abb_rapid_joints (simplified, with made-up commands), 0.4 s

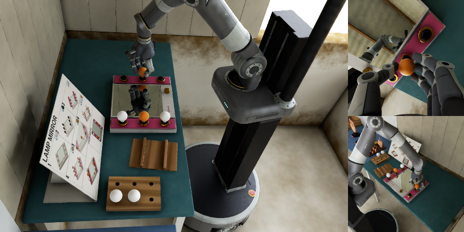R joints 7 38 -44 116 27 49 -18, 410 -328 936, 0 0 -100, 33 -94 0, 39, tips 0 -30 176, 30 24 177, 0 32 179, -30 25 177. Torso joints 813. Base. Camera 745 837 1923, -29 -62 -73, -94 31 11
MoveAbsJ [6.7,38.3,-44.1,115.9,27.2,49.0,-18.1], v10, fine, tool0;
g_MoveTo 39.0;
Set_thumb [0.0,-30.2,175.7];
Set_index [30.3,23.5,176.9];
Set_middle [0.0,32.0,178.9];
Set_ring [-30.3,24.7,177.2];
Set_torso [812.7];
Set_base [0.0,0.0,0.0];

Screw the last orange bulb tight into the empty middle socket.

MoveAbsJ [-2.6,46.1,-57.2,116.0,38.0,57.5,22.5], v150, fine, tool0;
g_MoveTo 24.0;
Set_thumb [0.0,-24.8,174.6];
Set_index [30.3,23.5,177.6];
Set_middle [0.0,21.7,176.4];
Set_ring [-30.3,24.5,177.8];
Set_base [-0.1,0.0,0.0];
